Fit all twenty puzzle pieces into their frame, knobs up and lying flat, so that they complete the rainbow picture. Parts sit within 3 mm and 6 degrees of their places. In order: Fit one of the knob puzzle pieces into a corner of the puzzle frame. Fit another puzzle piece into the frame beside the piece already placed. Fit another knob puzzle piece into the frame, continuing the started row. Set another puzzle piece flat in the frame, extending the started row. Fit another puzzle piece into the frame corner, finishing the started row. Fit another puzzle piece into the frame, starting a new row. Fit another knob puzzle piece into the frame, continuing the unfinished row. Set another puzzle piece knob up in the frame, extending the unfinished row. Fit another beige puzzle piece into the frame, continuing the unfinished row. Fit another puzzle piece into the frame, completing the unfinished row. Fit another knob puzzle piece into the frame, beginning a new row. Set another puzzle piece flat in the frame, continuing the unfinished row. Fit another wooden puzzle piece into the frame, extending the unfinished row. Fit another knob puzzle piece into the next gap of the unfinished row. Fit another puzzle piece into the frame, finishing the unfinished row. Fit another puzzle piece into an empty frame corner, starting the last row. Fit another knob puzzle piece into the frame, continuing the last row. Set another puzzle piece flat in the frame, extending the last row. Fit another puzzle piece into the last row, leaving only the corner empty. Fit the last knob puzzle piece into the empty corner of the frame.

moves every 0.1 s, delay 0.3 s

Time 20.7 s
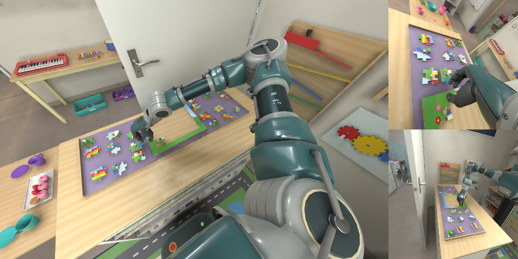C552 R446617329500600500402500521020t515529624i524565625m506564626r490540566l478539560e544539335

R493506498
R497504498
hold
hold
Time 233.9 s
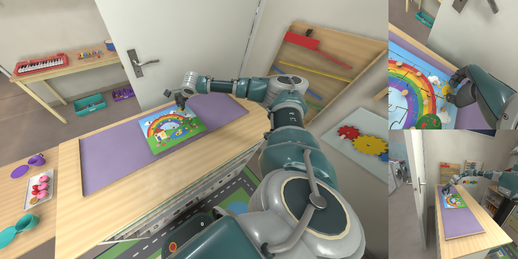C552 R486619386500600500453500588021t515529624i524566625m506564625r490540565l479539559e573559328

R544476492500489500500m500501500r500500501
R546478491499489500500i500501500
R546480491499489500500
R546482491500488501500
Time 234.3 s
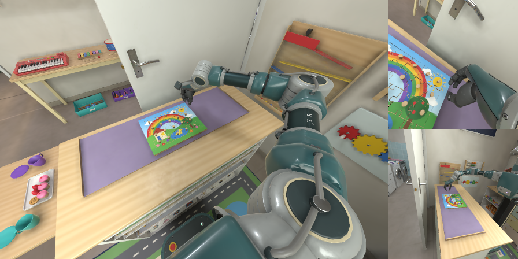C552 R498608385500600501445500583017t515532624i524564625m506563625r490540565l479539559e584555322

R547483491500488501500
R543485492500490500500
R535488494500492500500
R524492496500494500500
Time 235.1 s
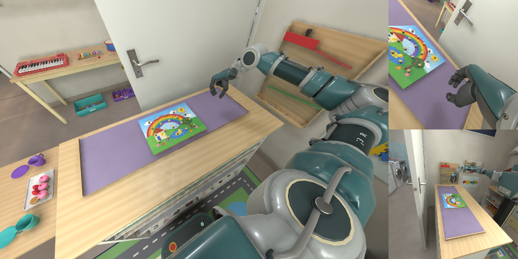C552 R534594379499600501423499563020t515529625i524564625m506564625r490540566l478539560e606552302

hold
hold
hold
hold
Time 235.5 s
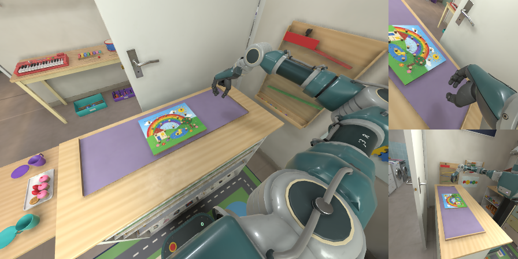C552 R536593379500600500422500562020t515529625i524564625m506564625r490540566l478539560e607552301

hold
hold
hold
hold
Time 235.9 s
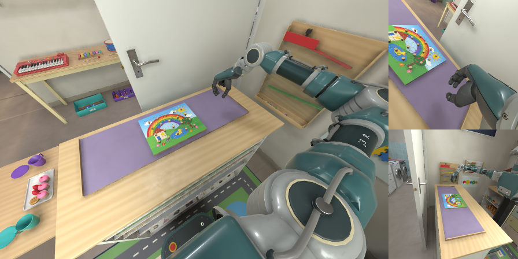C552 R536593379500600500422500562020t515529625i524564625m506564625r490540566l478539560e607552301

hold
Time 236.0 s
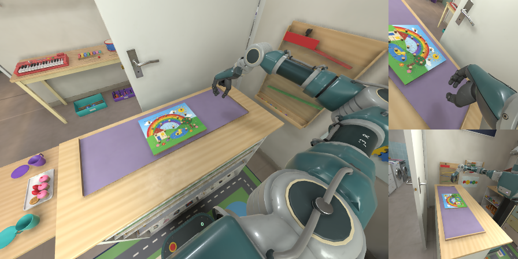C552 R536593379500600500422500562020t515529625i524564625m506564625r490540566l478539560e607552301

hold
hold
hold
hold
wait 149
done
